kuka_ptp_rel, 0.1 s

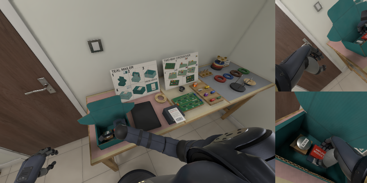R joints 12 13 -51 101 -13 -76 56, 447 -29 37, 0 0 -100, 100 -2 0, 40, tips 15 19 124, 21 73 125, 4 73 125, -12 73 122, -27 70 109. L joints 50 89 -109 135 -47 -41 114, 372 287 176, 41 -11 -91, -87 24 -42, 24, tips 15 -27 124, 21 -66 126, 4 -66 125, -12 -67 122, -28 -69 109. Torso joints 824. Base. Camera 124 -31 736, 63 -27 -72, -40 -92 0

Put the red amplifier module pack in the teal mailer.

R: PTP_REL {A1 -0.01, A2 -0.04, A3 -0.01, A4 -0.18, A5 -0.03, A6 0.12, A7 0.03}
R: GRIP(24.8)
L: PTP_REL {A1 0.03, A2 -0.01, A3 0.02, A4 -0.07, A5 0.03, A6 0.08, A7 0.04}
